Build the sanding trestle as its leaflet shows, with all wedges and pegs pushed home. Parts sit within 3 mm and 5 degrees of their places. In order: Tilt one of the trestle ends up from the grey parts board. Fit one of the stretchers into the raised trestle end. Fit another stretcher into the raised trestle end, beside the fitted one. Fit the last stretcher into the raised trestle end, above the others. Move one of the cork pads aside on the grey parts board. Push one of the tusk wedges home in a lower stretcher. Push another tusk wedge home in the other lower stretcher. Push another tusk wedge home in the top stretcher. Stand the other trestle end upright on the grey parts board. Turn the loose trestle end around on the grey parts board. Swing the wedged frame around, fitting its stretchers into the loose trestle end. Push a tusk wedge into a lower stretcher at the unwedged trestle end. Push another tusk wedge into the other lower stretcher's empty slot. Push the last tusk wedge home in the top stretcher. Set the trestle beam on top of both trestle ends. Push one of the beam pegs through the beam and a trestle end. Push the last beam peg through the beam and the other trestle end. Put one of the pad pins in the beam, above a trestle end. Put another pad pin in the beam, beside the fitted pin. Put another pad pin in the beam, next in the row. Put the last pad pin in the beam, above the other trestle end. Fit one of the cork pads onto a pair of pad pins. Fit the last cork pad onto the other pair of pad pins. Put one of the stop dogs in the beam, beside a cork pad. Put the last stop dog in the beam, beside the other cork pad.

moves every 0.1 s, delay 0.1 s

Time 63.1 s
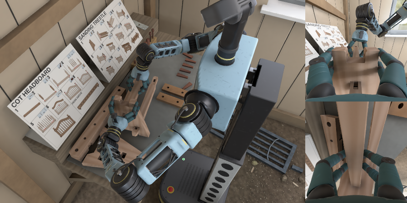C553 R478757458477596484595518474032t519475630i519522631m481521631r481474631e552726506 L468740421527494596596501473094t518553632i519444633m481439632r481558632e482698315

Rt500496500i500505500m500505500r500496500
Rt500494500i500509500m500510500r500494500
Rt500495501
Rt500498501i500505500m500506500r500498500
R501497501
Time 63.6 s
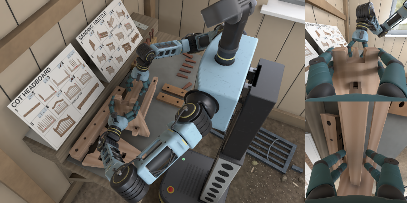C553 R478757457477596483595519474048t519468631i519531631m481531631r481467631e552726506 L468740422527494596596501473094t518553632i519444633m481439632r481558632e481698315

R503479504
R507461509
R520461523
R533474538
R544491549e552492532
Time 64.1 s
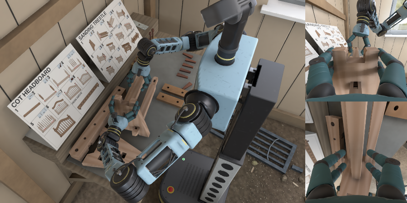C553 R480749460476596483595519474048t519468631i519532631m481532631r481467631e552724509 L468740422527494596596501473094t518553632i519444633m481439632r481558632e481698315

R549500556
R551505557
R551506558
R551507557
R551507557
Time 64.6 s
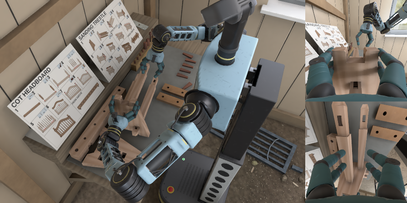C553 R500748482476596483594519473048t519468631i519532631m481532631r481467631e582715524 L468740422527494596596501473094t518553632i519444633m481439632r481558632e481698315

R547506553
R543505548
R540504544500499499500e535379513 Le499507504
R540504544500498499500e518363502
R542504548
